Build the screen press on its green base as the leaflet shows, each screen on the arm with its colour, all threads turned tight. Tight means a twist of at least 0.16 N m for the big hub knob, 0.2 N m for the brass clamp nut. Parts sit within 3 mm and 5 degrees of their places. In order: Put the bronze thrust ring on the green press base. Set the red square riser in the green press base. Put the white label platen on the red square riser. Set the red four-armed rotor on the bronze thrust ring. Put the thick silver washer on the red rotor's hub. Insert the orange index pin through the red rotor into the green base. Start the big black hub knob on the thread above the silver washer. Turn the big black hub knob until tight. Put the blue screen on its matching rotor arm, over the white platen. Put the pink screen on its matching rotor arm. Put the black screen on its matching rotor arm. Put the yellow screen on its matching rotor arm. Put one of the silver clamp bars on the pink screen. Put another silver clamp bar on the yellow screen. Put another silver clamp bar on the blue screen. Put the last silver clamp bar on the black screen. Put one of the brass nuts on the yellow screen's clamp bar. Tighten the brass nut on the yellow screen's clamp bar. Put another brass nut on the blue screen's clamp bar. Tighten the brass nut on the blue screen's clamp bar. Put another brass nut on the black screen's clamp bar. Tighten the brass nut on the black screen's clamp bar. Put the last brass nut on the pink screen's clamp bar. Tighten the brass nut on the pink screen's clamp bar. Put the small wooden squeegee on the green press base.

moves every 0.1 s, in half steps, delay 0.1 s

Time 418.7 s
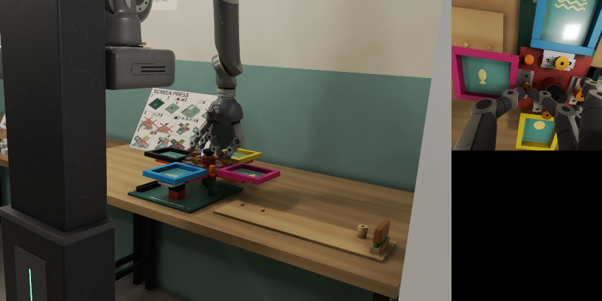C513 R504580599501600500420500560003t500485674i530607670m500511676r470606670e490420561

R498504501501612502500t500508497i500496502m500489495r500493504
R498504501500610500500i500497502r500493503
R496504499500610500500i500497501m500489495r500495502
R496504499501612502500i500497501r500496502
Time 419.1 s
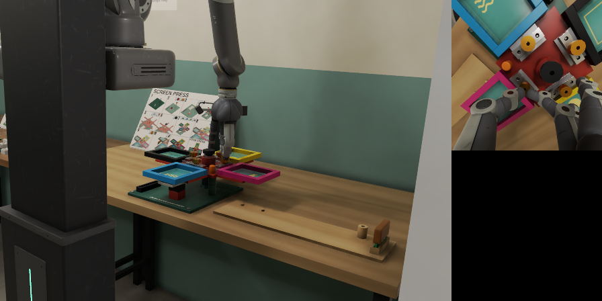C513 R505580599501600500492500600003t500485674i530602673m500511676r470598675e483420566

R496504501501612502500
R496504501500612500500i500496502
R494504502500612500500i500495502
R494504502502612499500
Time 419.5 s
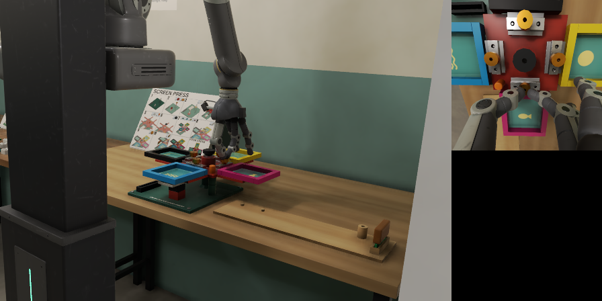C513 R505580599500600499570500572003t500485674i530598675m500511676r470595676e475421570

R496504501502610499500
R496504501500610500500
R496504501500612500500
R494504502500612500500
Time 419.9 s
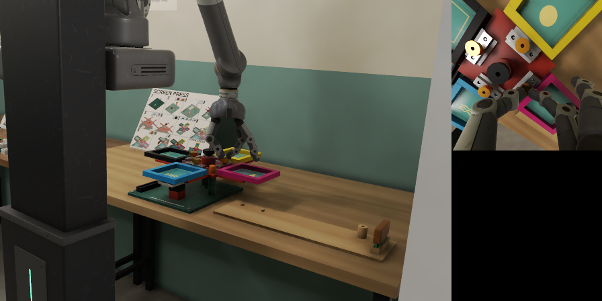C513 R505580598500600500600500495003t500486674i530594676m500512676r470595676e467423574

R494504502500612500500
R494504502500610500500
R494504502500610500500e441528526
R494504502500612500500
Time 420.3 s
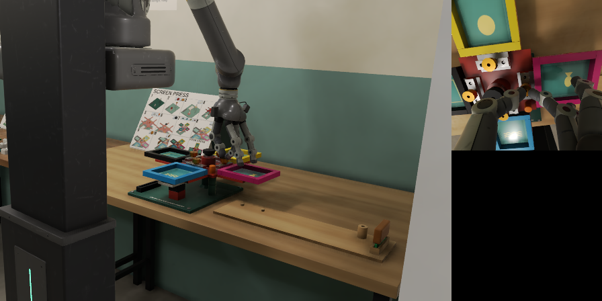C513 R505580598500600500563500422003t500487674i530594676m500513677r470595676e456427579

R492504502500612500500
R493504504500610500500
R493504504500610500500
R493504506500610500500
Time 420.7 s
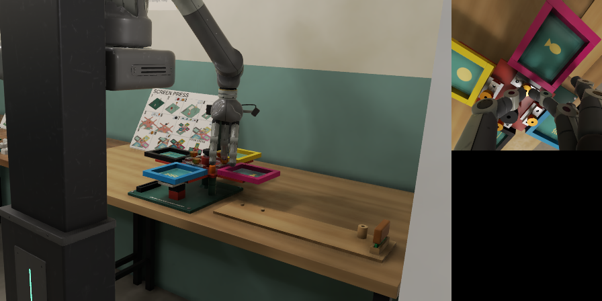C513 R504580597500600500483500401003t500487674i530594676m500513677r470595676e444433584

R493504506500608500500
R493502506502606499500t500505498i500502499m500488495r500502499
R494504508502606499500t500499500i500513493m500496498r500513493
R496504507500590500500t500492501i500525485m500505501r500521487
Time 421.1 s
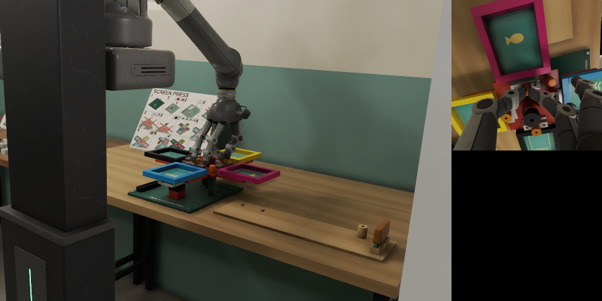C513 R503580598500600500416500446003t500486674i530595676m500513676r470596676e434441586

R498502507501548502500t500489502m500510502r500521486
Rt500489502i500515490m500511502r500516489
Rt500489502i500509493m500506501r500510493
R500502500500500500500r500506495
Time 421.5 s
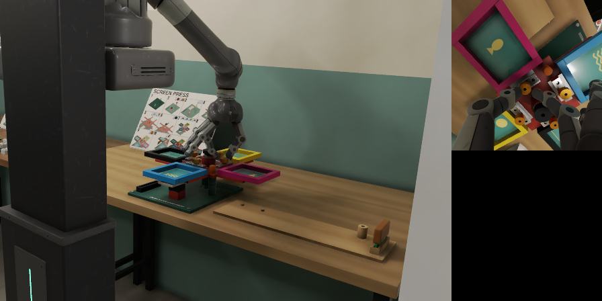C513 R503580599500600500403500474021t500477675i530621660m500522678r470621660e431445587

Rt500497501r500502498
Rt500501500i500501499
R502498499500484500500t500502500r500503497
R502496499500444500500
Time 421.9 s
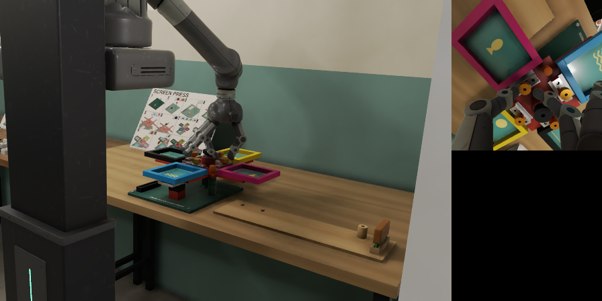C513 R503581599500600500404500473026t500473676i530624658m500522678r470622659e431445587

R501494498500412500500t500502500
R501496498500400500500
R501498498500396500500
R502498499500392500500e540470488
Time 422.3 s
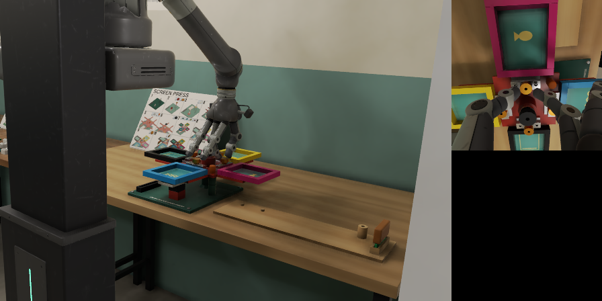C513 R503580598500600500441500419024t500475676i530623658m500522678r470622659e436439586

R502498499500392500500
R502500499500392500500
R502500499501392502500
R502500501501392502500
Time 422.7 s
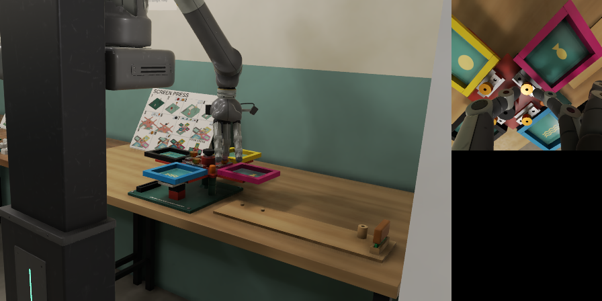C513 R504580598500600500522500402024t500475676i530623658m500522678r470622659e446432583

R502500501500392500500
R502498501500390500500
R501498502500392500500
R501500502500392500500
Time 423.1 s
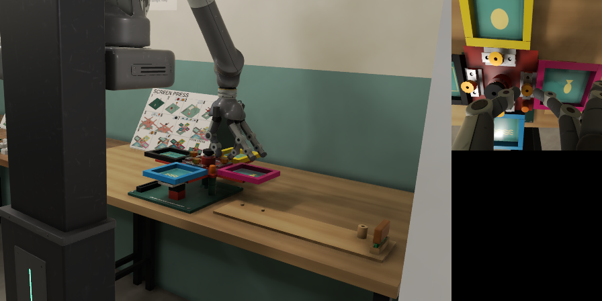C513 R504580599500600500588500452024t500475676i530623658m500522678r470622659e458426578

R500500500501392502500
R500500500501392502500
R501500502500392500500
R499498502500392500500
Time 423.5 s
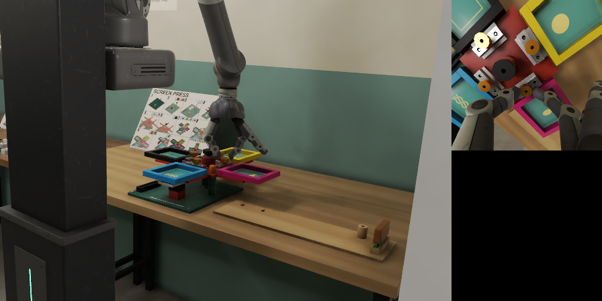C513 R504580599500600500594500534024t500475676i530623658m500522678r470622659e469422573

R498500501498392501500
R500500500498392501500
R498500501500392500500
R498500501500392500500
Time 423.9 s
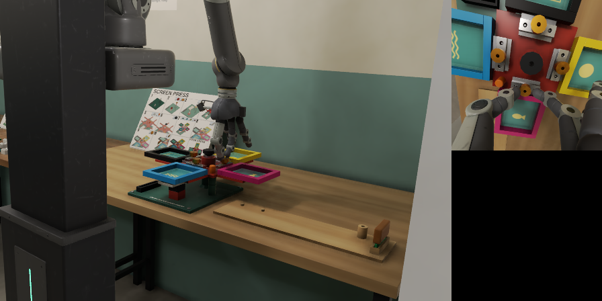C513 R504580599500600500537500593024t500475676i530623658m500522678r470622659e477420569

R498500501500392500500
R498500501501392502500
R498500499500392500500e528500481
R499500496500392500500
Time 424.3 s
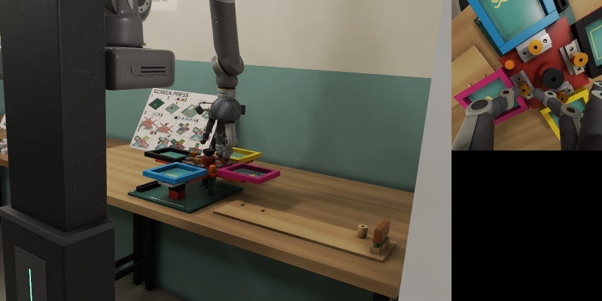C513 R503580599500600500455500589024t500475676i530623658m500522678r470622659e485420564

R497500497500392500500
R496502495498392501500
R494504495498392501500m500504501
R498502499500392500500
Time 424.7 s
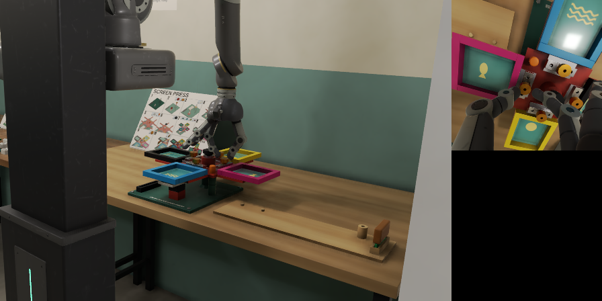C513 R503580599500600500403500525023t500475676i530623658m500521678r470622659e492420559

R501504498500392500500t500505500m500496500r500502498e529508483
R501504498500392500500t500506500
R499504498500400500500t500506500m500495500
R501502498500440500500t500501500m500495500r500503497
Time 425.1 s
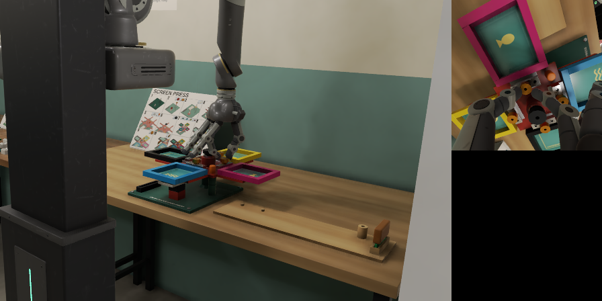C513 R503580598500600500417500445016t500479676i530623658m500519678r470621660e499422555

R500502500500480500500m500495500
Rt500502499m500499499
R498502501t500507498i500499500m500493497r500502498
R500502500501510502500i500498502r500500499
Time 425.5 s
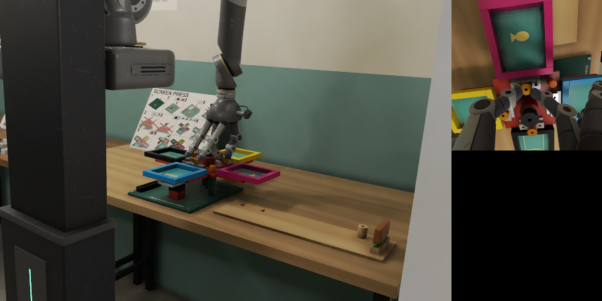C513 R503580598501600500428500430013t500480676i530623658m500516678r470621661e501423553

R500502500501548502500i500497502r500499501
R500502500500588500500t500505498i500498501m500494498r500499501
R498504501500606500500i500498502m500493498r500499501
R499504502500612500500t500503499i500499500m500493497r500498502
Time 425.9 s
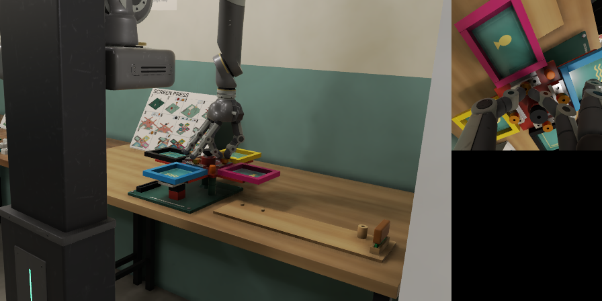C513 R503580599500600500405500468003t500486674i530615665m500512676r470618663e499422555

R499502502498614501500t500504499i500499500m500493497r500496503
R501504502498614501500t500505498i500497502m500492496
R500504500500612500500t500506498i500492505m500491496r500497502
R498504501500612500500i500492505m500490496r500496503
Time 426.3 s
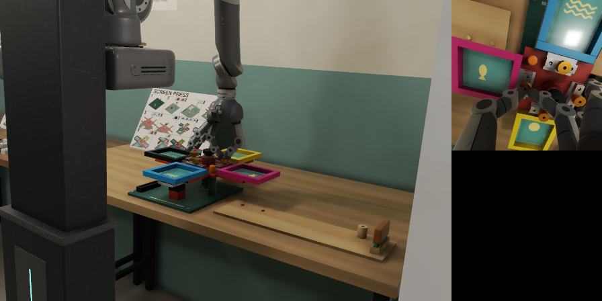C513 R504580599500600500413500550003t500485674i530613667m500511676r470614666e491421560

R498504501501612502500t500508497i500492505m500489495r500494504
R498504501501612502500i500492505e465500523
R498504499500612500500i500492504m500489495
R496504499500612500500r500496502
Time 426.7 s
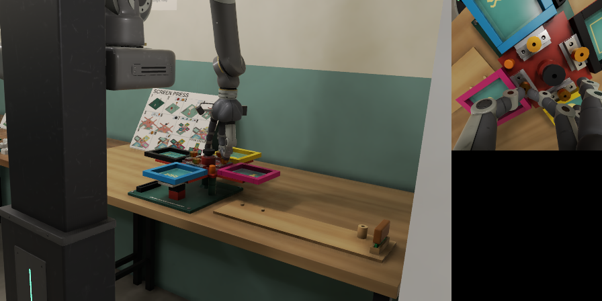C513 R504580599500600500480500598003t500485675i530602673m500511676r470608670e484420565

R494504502500614500500r500496502
R494504502501612502500i500496501r500495502
R496504501501612502500r500495503
R496504501500612500500i500498501r500494503
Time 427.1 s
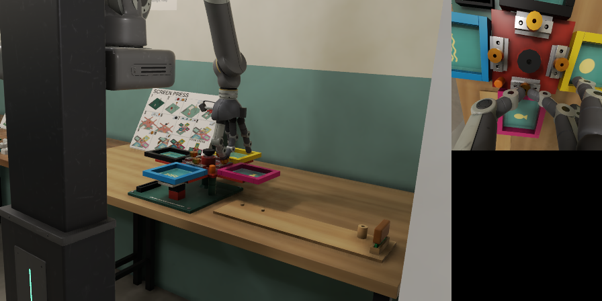C513 R505580599500600500561501580003t500485675i530596676m500511676r470602673e476421569

R496504501502612499500
R496504501502614499500
R496504501500612500500r500497501
R496504501500612500500
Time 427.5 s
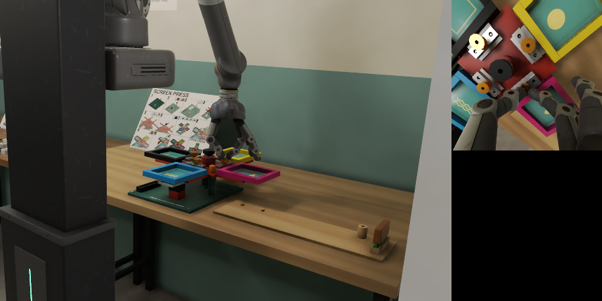C513 R505580598500600500600500507003t500486674i530595676m500512676r470597675e468423574

R494504502500612500500
R494504502500612500500
R495504504500612500500
R495504504500612500500
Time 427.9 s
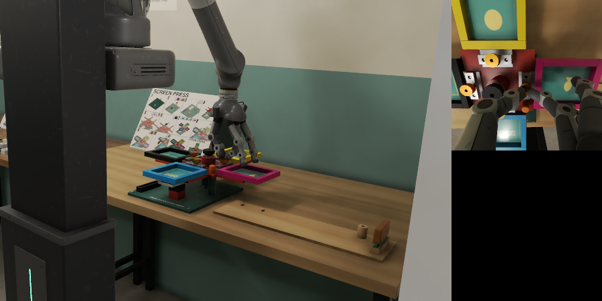C513 R505580598500600500571500430003t500487674i530595676m500513677r470595676e458426579

R495504504500612500500
R495504504500612500500
R493504504500614500500
R493504504500612500500
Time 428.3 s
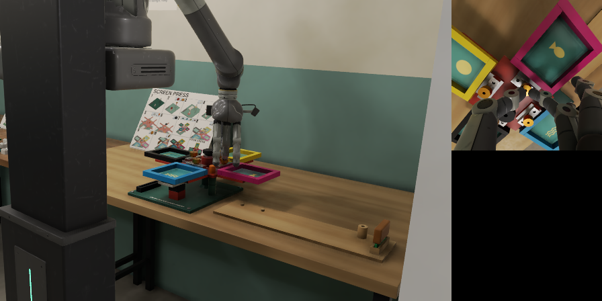C513 R504580597500600500494500400003t500487674i530595676m500513677r470595676e447432583

R493504506500610500500e447542518
R493504506500608500500
R496502507500606500500t500503498i500506497m500491496r500506497
R496504507502604499500t500495500i500517491m500501499r500517491
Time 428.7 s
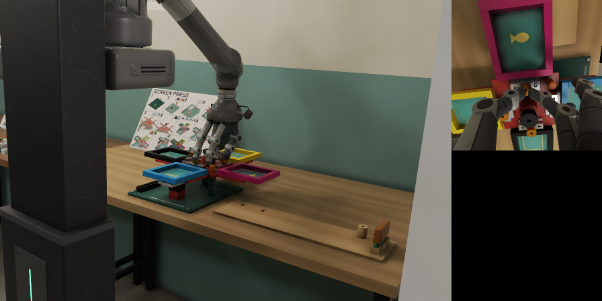C513 R503580598500600499422500437003t500486674i530595676m500513676r470595676e436440586

R497502505502572499500t500490501i500522487m500509501r500527482
R499502502500528500500t500490502i500520487m500510502r500523484
Rt500490502i500515489
Rt500491502
